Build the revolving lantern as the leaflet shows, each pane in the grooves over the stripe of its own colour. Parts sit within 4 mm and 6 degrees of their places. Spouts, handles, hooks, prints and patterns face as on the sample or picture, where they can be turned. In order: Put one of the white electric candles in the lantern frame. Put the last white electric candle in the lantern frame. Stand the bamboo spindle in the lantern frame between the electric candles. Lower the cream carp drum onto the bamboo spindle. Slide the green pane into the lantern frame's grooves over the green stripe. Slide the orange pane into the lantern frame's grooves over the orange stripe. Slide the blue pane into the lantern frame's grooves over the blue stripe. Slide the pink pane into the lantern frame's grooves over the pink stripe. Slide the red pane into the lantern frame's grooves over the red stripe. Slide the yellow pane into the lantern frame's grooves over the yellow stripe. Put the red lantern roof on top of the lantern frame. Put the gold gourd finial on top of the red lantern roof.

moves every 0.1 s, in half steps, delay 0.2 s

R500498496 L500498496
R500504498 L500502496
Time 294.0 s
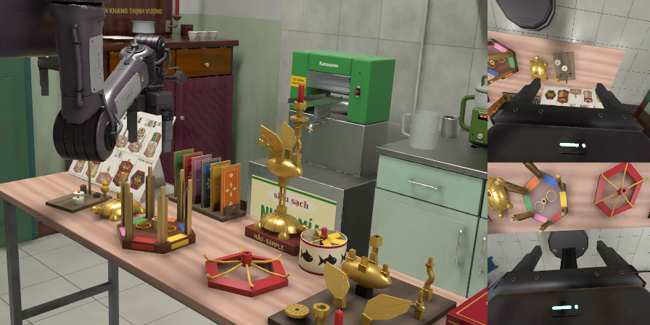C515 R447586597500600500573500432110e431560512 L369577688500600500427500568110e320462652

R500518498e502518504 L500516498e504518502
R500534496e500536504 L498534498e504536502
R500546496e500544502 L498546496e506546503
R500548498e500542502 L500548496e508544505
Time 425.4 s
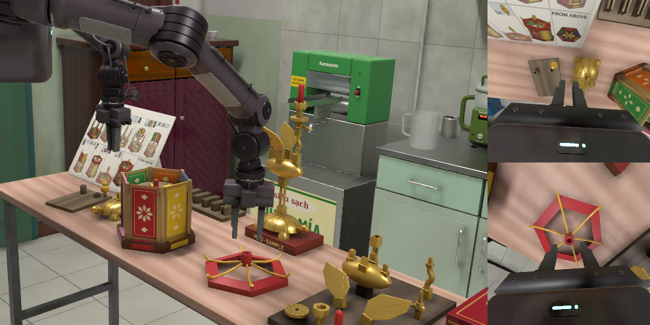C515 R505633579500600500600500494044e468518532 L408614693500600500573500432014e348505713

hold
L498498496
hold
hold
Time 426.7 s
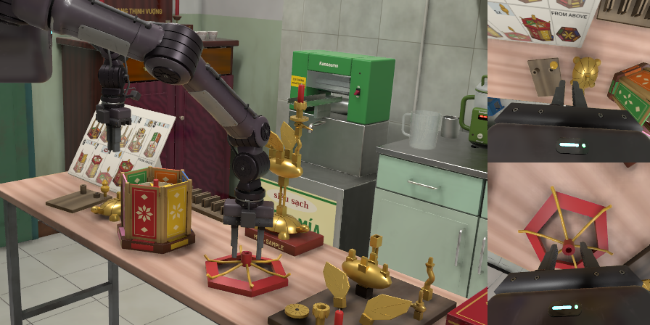C515 R506646579500600500600500494044e465528538 L408615693500600500573500432014e349505714

R498498498502500500475
hold
R498498498
hold
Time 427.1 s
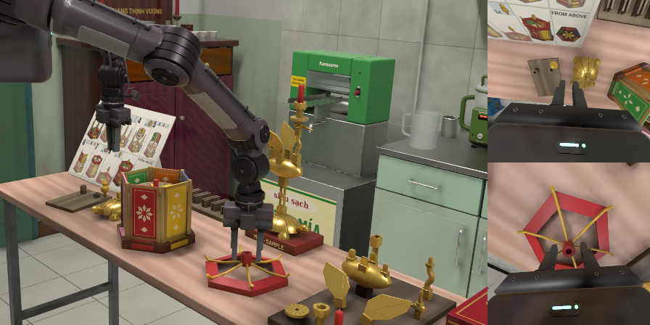C515 R506646579500600500600500494044e465528538 L408614693500600500573500432014e349505714

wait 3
R498498498500500500494
hold
hold
R496482498
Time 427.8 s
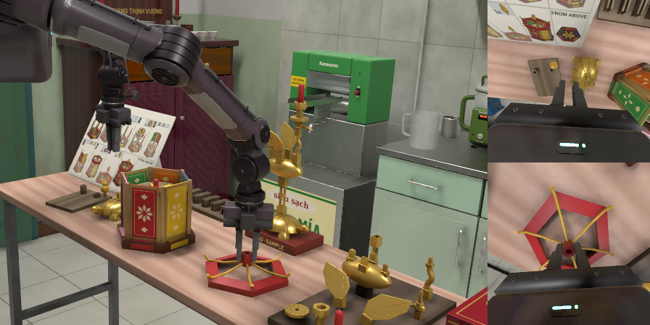C515 R506646579500600500600500494024e465528538 L408614693500600500573500432014e349505714

R496464498
R498440496
R498418496e515446471
R498404496e515436471
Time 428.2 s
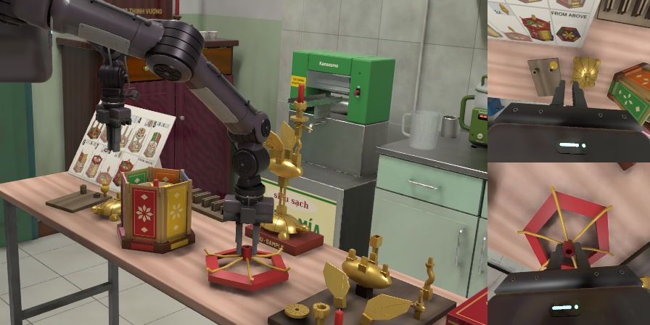C515 R506641579500600500600500494024e466525535 L408615693500600500573500432014e349505714

R496400500
R490400505
R483402511
R468410523500498500500
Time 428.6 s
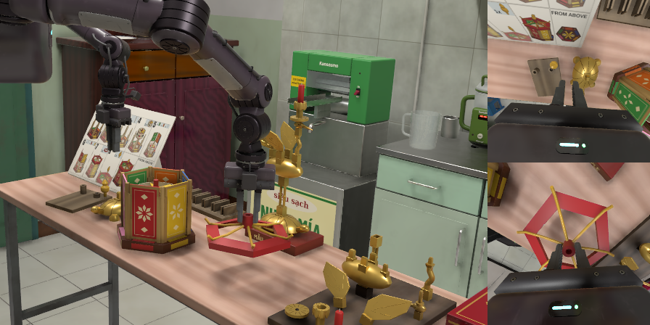C515 R505620579500600500600500494024e469512527 L408614693500600500573500432014e349505713

R455424538500496500500
R439444551500494500500e502470522 Le508500501
R431464560500492500500
R426482562500492502500
